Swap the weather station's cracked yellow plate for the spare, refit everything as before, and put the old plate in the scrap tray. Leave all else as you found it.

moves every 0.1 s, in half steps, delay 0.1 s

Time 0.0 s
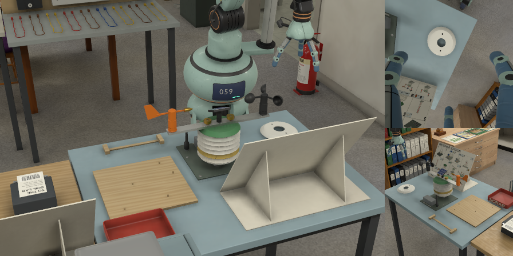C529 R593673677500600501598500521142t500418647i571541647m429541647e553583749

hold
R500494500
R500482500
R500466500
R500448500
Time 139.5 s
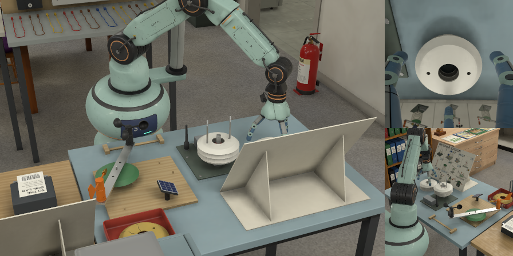C529 R570726633500600499599500485142t500418646i571541647m429541647e506612663

R499516498
R499532498
R499538498500498500500
R500536500
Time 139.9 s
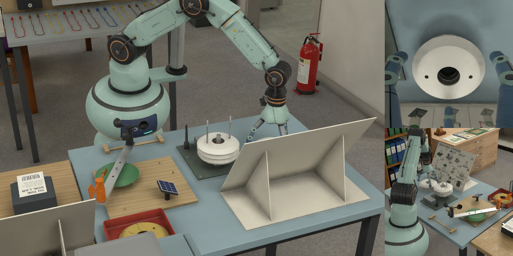C529 R570730632500600500599500485142t500418646i571541647m429541647e507614663

R500522500
R500508500
hold
hold
Rt500512500i490494500m511494500
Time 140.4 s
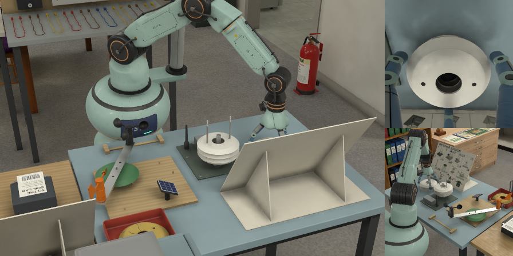C529 R570734632500600500599500486142t500418646i571541647m429541647e509616662

Rt500513500
Rt500511500i491495500m510495500
Rt500500501i500500501m500500501
Rt500500502i495497503m504497503
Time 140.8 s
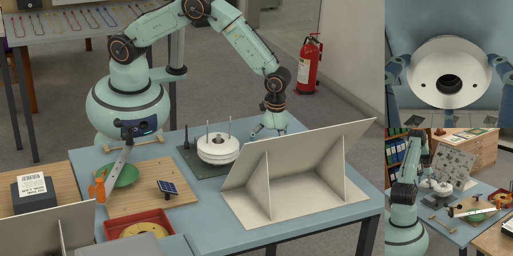C529 R570734632500600499599500486131t500427646i564537646m437537646e509616662

Ri495497503
R500492500t500504501i493496501m507496501
R500480500t500505501m506497501
R496458509i495497501
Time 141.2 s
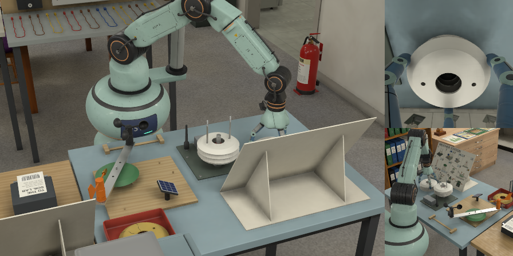C529 R570733632500600499599500486131t500425647i564537647m437536647e509616662

R491434526
R476412534
R459398532502500499500i494496501
R441398519
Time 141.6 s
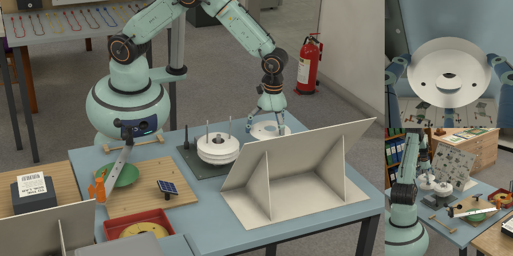C529 R566717638500600499599500486131t500426647i564537647m437537647e503606666

R423400501
R414412483
R407424466
R401440451
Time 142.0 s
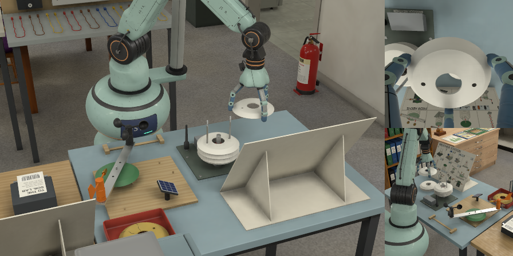C529 R549696636501600500599499486131t500426647i564536647m437537647e485590672

R398458442
R403480436
R417508440m505496501
R444526456499502502500
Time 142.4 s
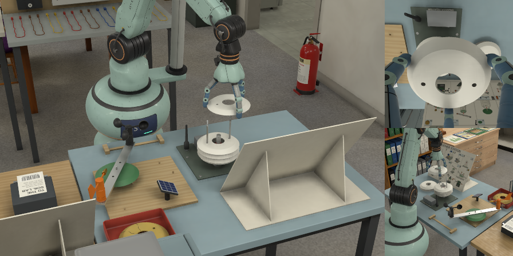C529 R528689624501600500599499486131t500426647i564536647m437536647e471584673

R473532479
R492526492
hold
hold
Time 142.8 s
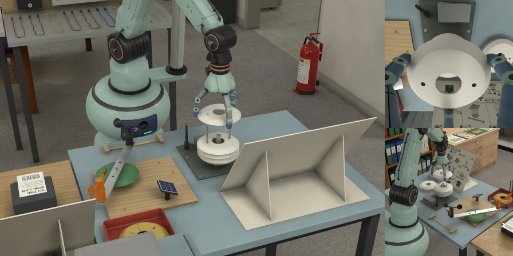C529 R523695619500600500599500485131t500426647i564536647m437536647e470585670

hold
R500502500499500502500
R501504502
R501506502499500502500
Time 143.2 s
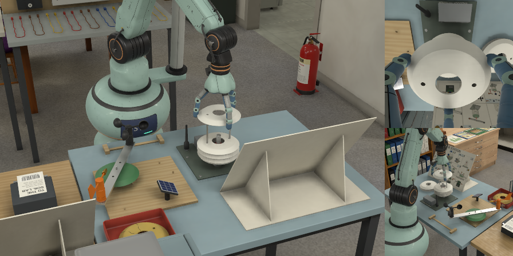C529 R523695619499600499599501485131t500426647i564536647m437536647e470585670

R498508501
R500510500
R500508500
R500508500
